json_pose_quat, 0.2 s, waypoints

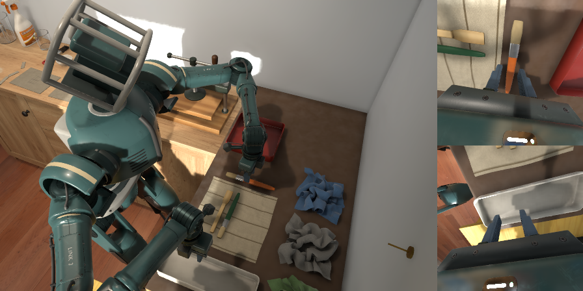R 335 -196 112, -1 0 -100, 100 -5 -1, 40. L 407 172 52, 1 1 -100, 14 99 1, 34. Base. Camera 529 -540 1017, -21 63 -75, 95 33 1
{"right": {"position": [0.335, -0.196, 0.112], "rotation": [0.004, -0.726, -0.688, 0.003], "gripper": 0.040}, "left": {"position": [0.407, 0.172, 0.052], "rotation": [0.003, 0.072, 0.997, 0.007], "gripper": 0.034}, "base": [0.000, 0.000, 0.000]}

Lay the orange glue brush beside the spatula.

{"right": {"position": [0.335, -0.196, 0.113]}, "left": {"position": [0.409, 0.177, 0.042], "rotation": [0.003, 0.025, 1.000, 0.006]}}
